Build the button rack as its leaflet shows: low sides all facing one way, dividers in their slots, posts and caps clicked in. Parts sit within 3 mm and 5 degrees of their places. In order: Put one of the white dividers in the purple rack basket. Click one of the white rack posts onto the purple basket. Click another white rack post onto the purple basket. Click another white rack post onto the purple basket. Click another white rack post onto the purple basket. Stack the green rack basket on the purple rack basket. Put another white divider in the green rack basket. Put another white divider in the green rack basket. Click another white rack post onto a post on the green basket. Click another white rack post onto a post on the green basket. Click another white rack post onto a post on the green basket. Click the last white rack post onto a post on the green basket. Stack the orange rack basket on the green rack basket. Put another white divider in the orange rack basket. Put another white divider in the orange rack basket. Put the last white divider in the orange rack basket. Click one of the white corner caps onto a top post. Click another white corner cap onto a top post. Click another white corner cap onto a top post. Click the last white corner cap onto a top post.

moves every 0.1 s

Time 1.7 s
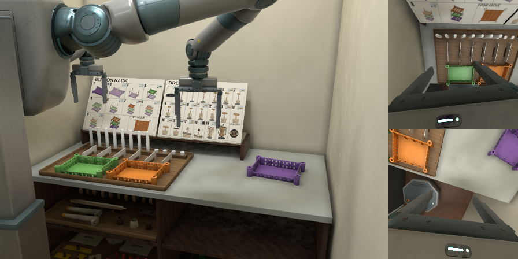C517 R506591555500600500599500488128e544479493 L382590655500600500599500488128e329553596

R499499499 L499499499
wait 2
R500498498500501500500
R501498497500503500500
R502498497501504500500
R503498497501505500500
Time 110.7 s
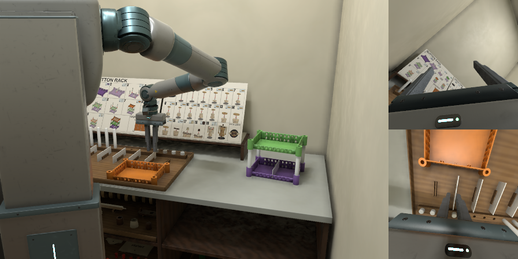C517 R453643638500600500404500528020e522547596 L357571615537463586538422450128e309608476

hold
hold
R499499500
hold
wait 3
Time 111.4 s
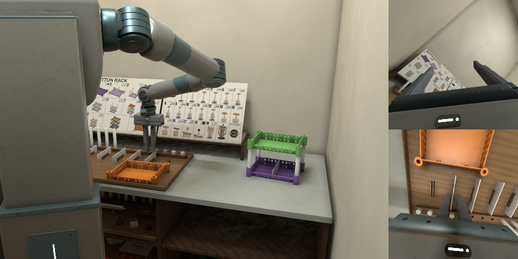C517 R451644638500600500404500528020e520548597 L357571615537463586538422450128e309608476

R500499499
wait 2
R500505499
R500512499
R500520498
R500523498
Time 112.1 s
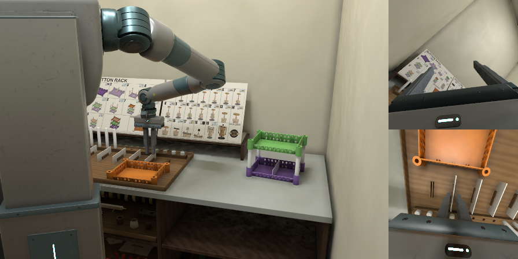C517 R451648638500600500404500528020e519550597 L357571615537463586538422450128e309608476

R500520499
R499513499
R499507499
hold
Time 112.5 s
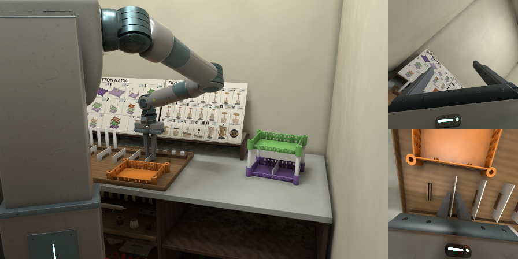C517 R451653638500600500404500528020e518553596 L357571615537463586538422450128e309608476

hold
R500499499500500500481
hold
hold
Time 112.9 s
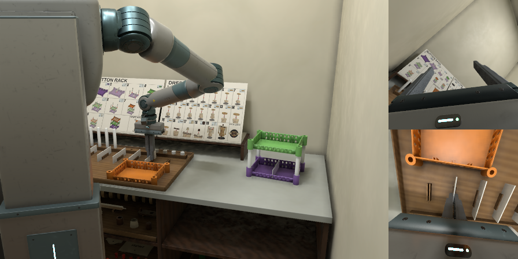C517 R452654638500600500404500528002e518553596 L357571615537463586538422450128e309608476

hold
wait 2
R500490500
R500481499
R501468499
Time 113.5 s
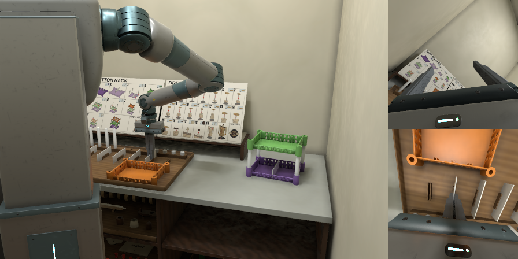C517 R452651638500600500404500528002e518552596 L357571615537463586538422450128e309608476

R505460497
R521459494e523474494
R539463490500501500500e534470484
R554471485
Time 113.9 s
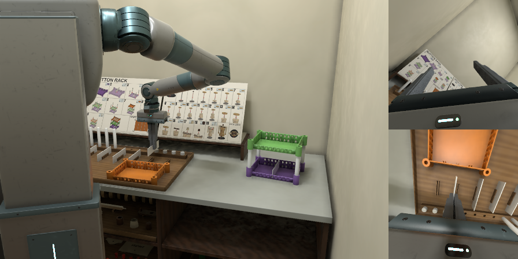C517 R455640638500600501404500528002e526544594 L357571615537463586538422450128e309608476

R562476483499502500500
R565479482499502500500
R565480483
R565481484500502500500
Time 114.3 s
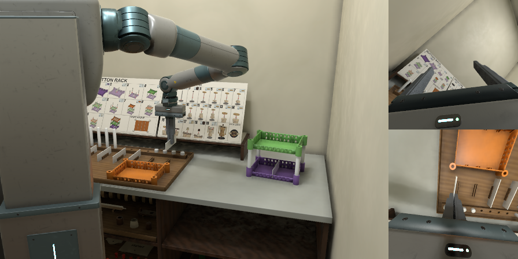C517 R479632632500600500405500530002e541534582 L357571615537463585538422450128e309608476

R565481483500502500500
R565481483500502500500
R565480483500502500500
R565480483500502500500
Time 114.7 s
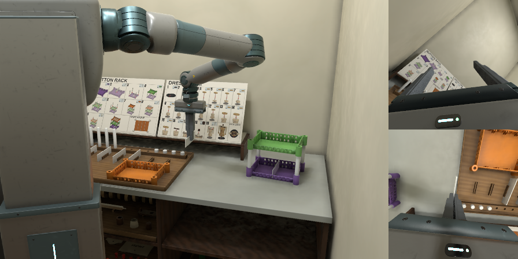C517 R500626627500600500405500532002e552524568 L357571615537463586538422450128e309608476

R565480483
R566481483499502499500
R565481483
R565480483500502499500
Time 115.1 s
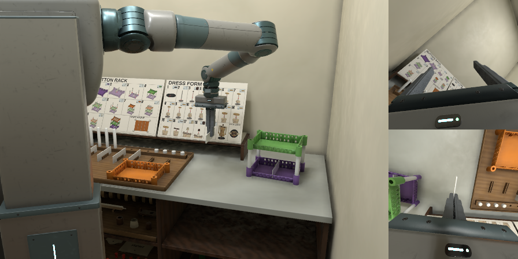C517 R520620623500600500406500534002e559514556 L357571615537463586538422450128e309608476

R565480483
R566480483500502500500
R566481483500502500500
R566482483e506484473
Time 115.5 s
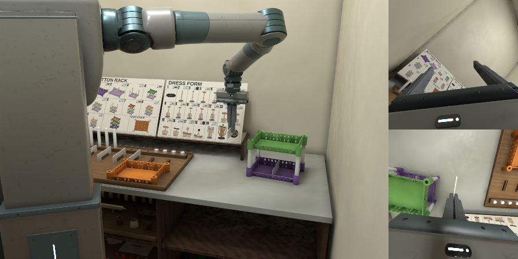C517 R545614617500600499407500536002e562505545 L357571615537463586538422450128e309608476

R566484483500502499500e504486476
R566486482500502499500e503490480
R567489482500503499500
R567492482
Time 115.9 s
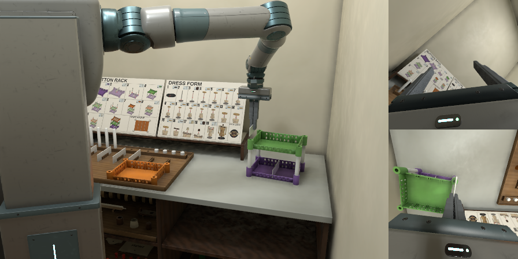C517 R567609612500600499407500538002e563500538 L357571615537463586538422450128e309608476

R567493483
R563495484500502499500
R557498485
R547504487
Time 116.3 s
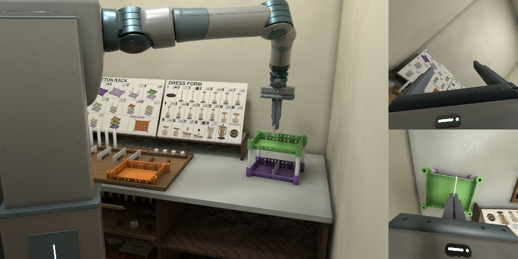C517 R589608607500600499408500540002e563500537 L357571615537463586538422450128e309608477

R538508489501501499500
R527509492
R517507494
R508503497
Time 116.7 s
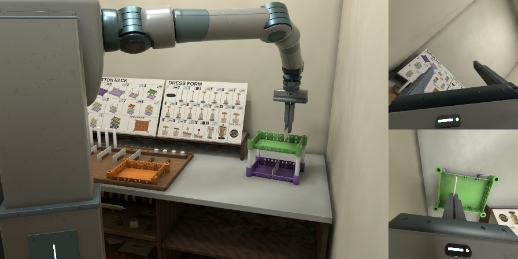C517 R600611604500600500409500541002e563502539 L357571615537463586538422450128e309608477

R503501498
hold
hold
hold
R499503498
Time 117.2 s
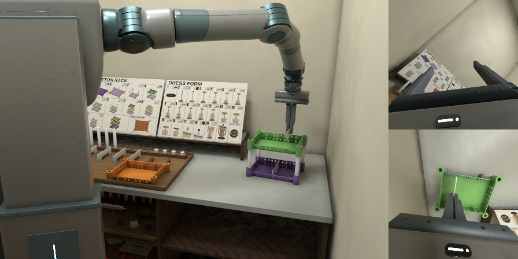C517 R601612604500600500409500541002e563502540 L357571615537463586538422450128e309609476

R498507497
R498510497
R499509498500501500500
R499508499
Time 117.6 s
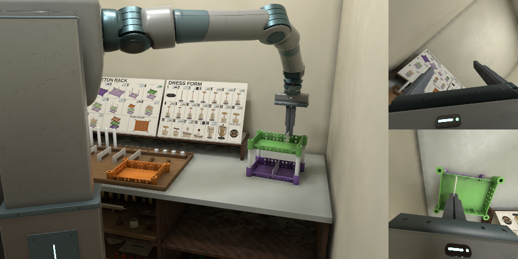C517 R600615604500600500409500541002e563503541 L357571615537463586538422450128e309609476

R500507499
R499504500500500500500
hold
R499499499
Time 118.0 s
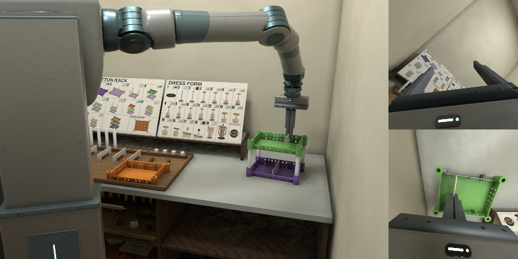C517 R600617604500600500409500541002e563504542 L357571615537463586538422450128e309609476

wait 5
R499498498
hold
hold
hold
R500502500
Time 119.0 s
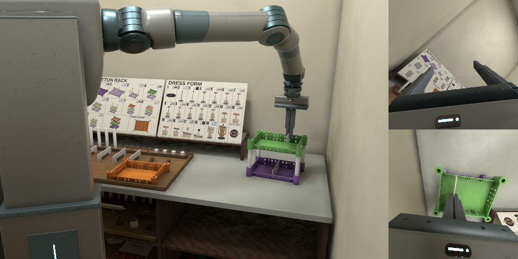C517 R600617604500600500409500541002e563504542 L357571615537463586538422450128e309609476

R500506501
R500508501
R500508500
R500505499
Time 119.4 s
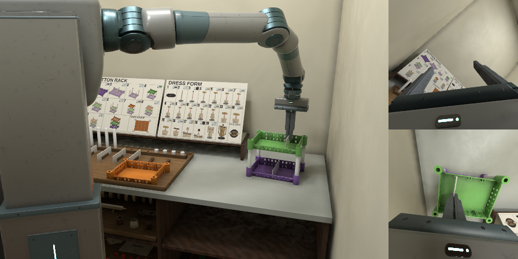C517 R601619604500600500409500541002e562506543 L357571615537463586538422450128e309609476

hold
hold
hold
R499503499
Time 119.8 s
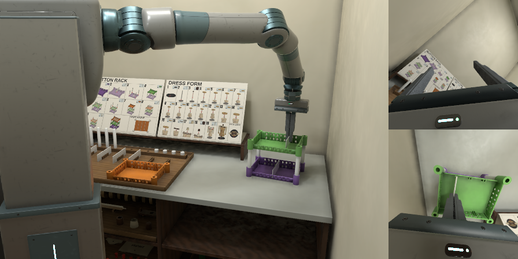C517 R601620604500600500409500541002e562506544 L357571615537463586538422450128e309609476

R498507498
R498509498
R499507498500500500512
hold
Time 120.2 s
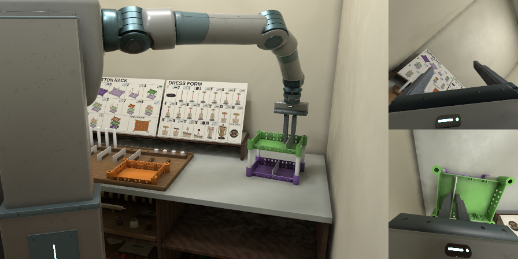C517 R600623604500600500409500541014e562507545 L357571615537463586538422450128e309609476

hold
hold
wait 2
R499490499
R498481499
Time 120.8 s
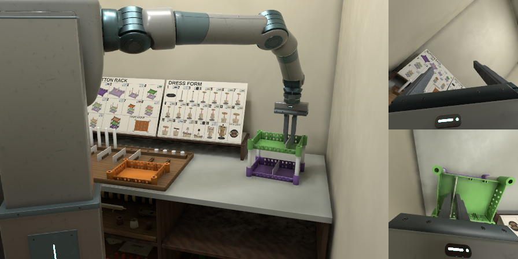C517 R601622604500600500409500541014e562508545 L357571615537463586538422450128e309609476

R493470501
R484466503
R465473508500499500500e503488484
R448485512500498500506
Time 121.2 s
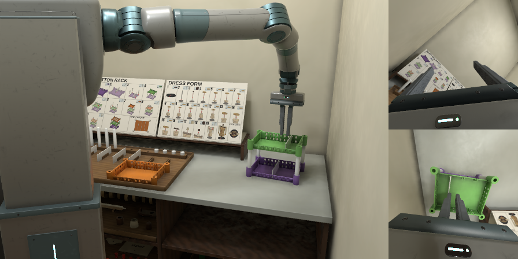C517 R594613606500600500409500541014e563502540 L357571615537463586538422450128e309608476

R435496515
R431501516500498500500
R429502516
R429502516500498501500
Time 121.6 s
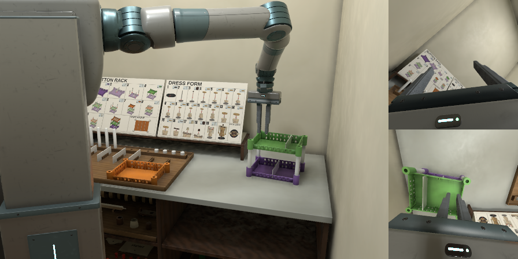C517 R571613611501600500408501539020e563501539 L357571615537463586538422450128e309608476

R429503515500498501500
R430504516
R430507516500498501500
R431510516
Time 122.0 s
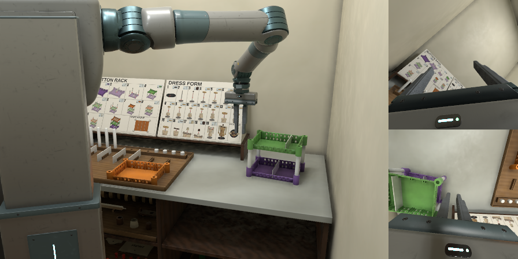C517 R551615616501600500407501537020e562504544 L357571615537463586538422450128e309608476

R431513516500498501500
R431514516
R431514515500498500500
R431514515
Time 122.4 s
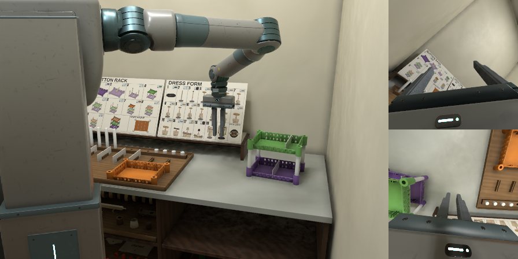C517 R525620622500600499406500535020e559512553 L357571615537463586538422450128e309608476

R431514515500498500500
R431514516501498500500e481527540
R431514516
R432514516501498500500
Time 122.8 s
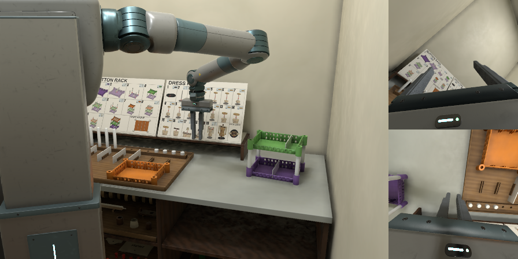C517 R503626627500600500406500534020e553522566 L357571615537463586538422450128e309608476

R432514516500498500500
R432515515500498500500
R431515516500498500500
R431514515
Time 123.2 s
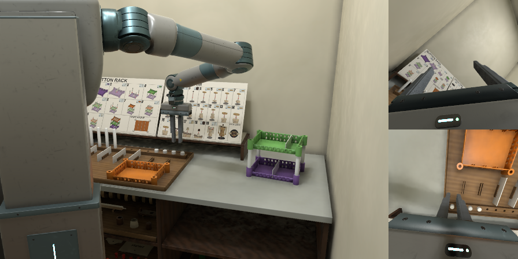C517 R480631632500600499405501531020e543532581 L357571615537463586538422450128e309609476

R431514516500498501500
R432514516
R432514516501498500500e451525538
R432514515
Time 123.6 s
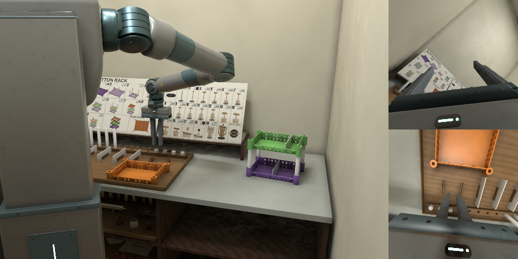C517 R457636638500600499404500529020e528542593 L357571615537463586538422450128e309608476

R436514514501498500500
R442515513
R451514511
R461513509501499500500
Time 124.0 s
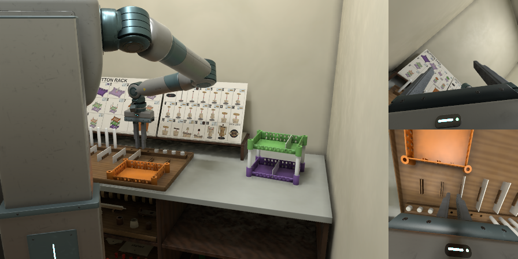C517 R438642642500600499404500528020e511549603 L357571615536463586538422450128e309608476

R472510505
R482507503
R490503501
hold
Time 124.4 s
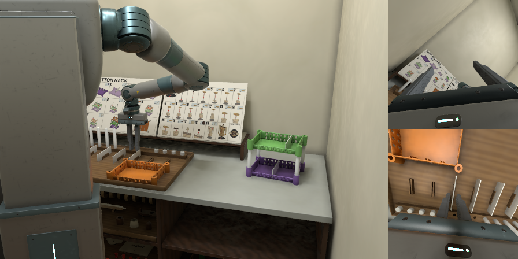C517 R432644643500600500404500528020e504552605 L357571615537463586538422450128e309608476

hold
hold
R500505499
R500512499
R500520499
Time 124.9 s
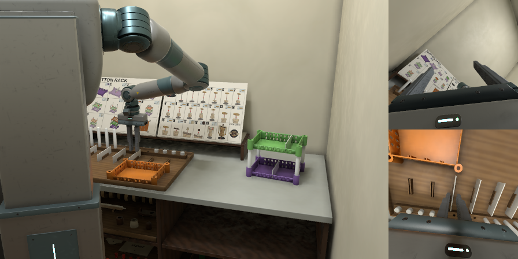C517 R432646644500600500404500528020e504553605 L357571615537463586538422450128e309608476

R500523499
R500520499
R500514499
hold
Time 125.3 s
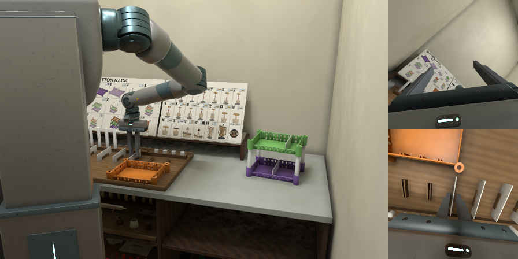C517 R432653644500600500404500527020e502557604 L357571615537463586538422450128e309608476

R500502499
hold
R500499499500500500480
hold
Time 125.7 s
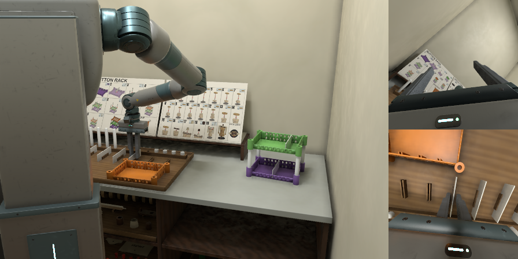C517 R432654644500600500404500527006e502557604 L357571615537463586538422450128e309608476

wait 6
R500499500
hold
hold
hold
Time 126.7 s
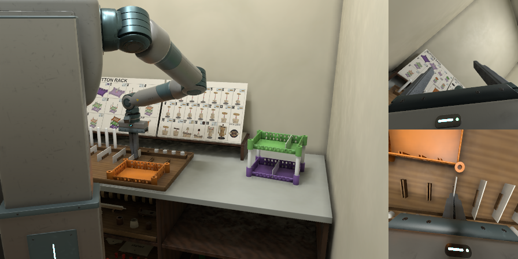C517 R432654644500600500404500527002e502557604 L357571615537463586538422450128e309608476

R500492499
R500482499
R501469499e508484505
R505460498e513479505
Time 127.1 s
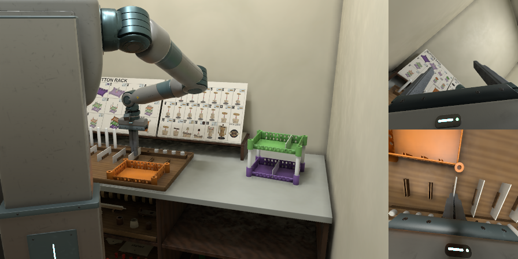C517 R432649644500600500404500527002e503555605 L357571615537463586538422450128e309608476

R521460495e525476498
R539465490499501500500e538476488
R554472487e548476479
R562478485499502500500e551477473
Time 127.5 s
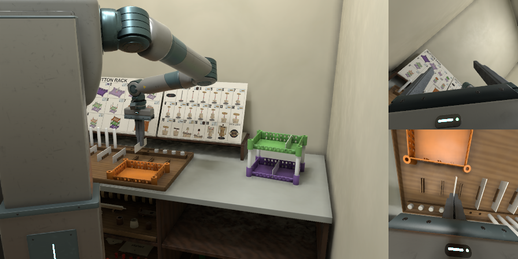C517 R443637642500600500404500528002e514547602 L357571615537463585538422450128e309608476

R565482485500502500500e550476470
R565484484
R565484484500502500500
R566483484
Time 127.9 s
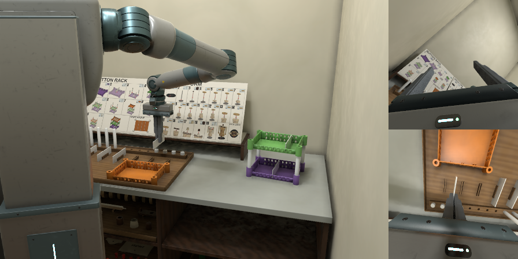C517 R464632637500600500405500530002e531538591 L357571615537463586538422450128e309608476

R566483485499502500500
R566483485499502500500
R565483485
R565483484500502499500
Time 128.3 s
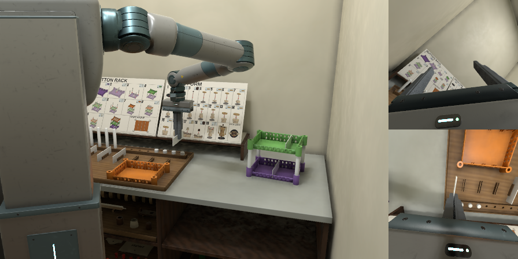C517 R487626633499600500405500532002e545530578 L357571615537463585538422450128e309608476

R565483484500502499500
R565483485500502499500
R565483485500502500500
R566483485500502500500
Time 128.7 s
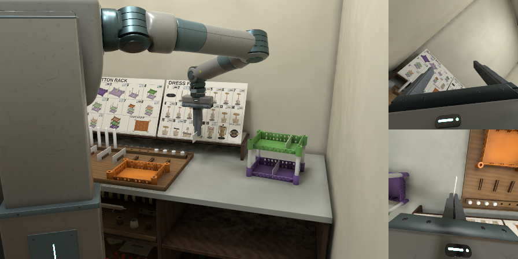C517 R509621628500600500406500534002e554520565 L357571615537463586538422450128e309608476

R566484484500502500500
R566483485500502500500
R565483485500502499500
R565483485500502499500
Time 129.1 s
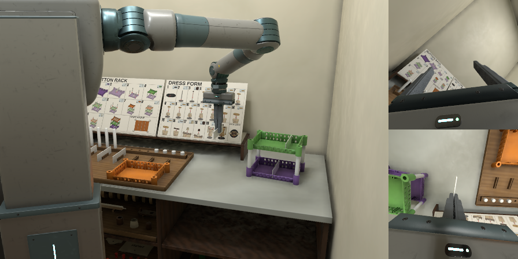C517 R531616624499600499407500536002e560511553 L357571615537463586538422450128e309608476

R565483484500502499500
R566483484500502499500
R566483485500502500500e506485476
R565484485500502500500e504489480
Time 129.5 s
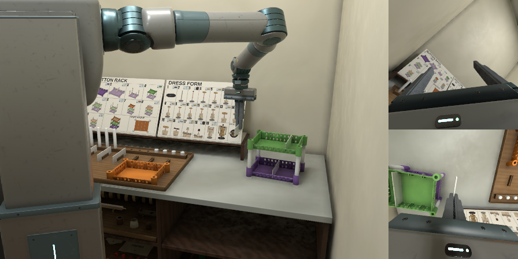C517 R553611619500600499408500539002e562504544 L357571615537463586538422450128e309608476

R561487486500502500500e503494484
R556492486500502499500
R547500488
R538506490
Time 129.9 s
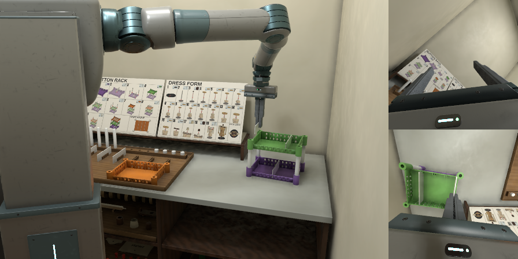C517 R573608615499600499409500541002e563503540 L357571615537463586538422450128e309608476

R527508493501501499500
R516507495
R508504497
hold
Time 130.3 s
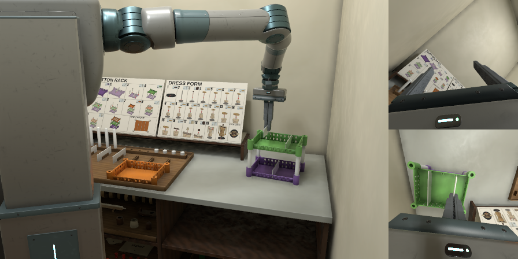C517 R580611614500600500409500541002e563503541 L357571615537463586538422450128e309608476

hold
hold
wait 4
R498498499
hold
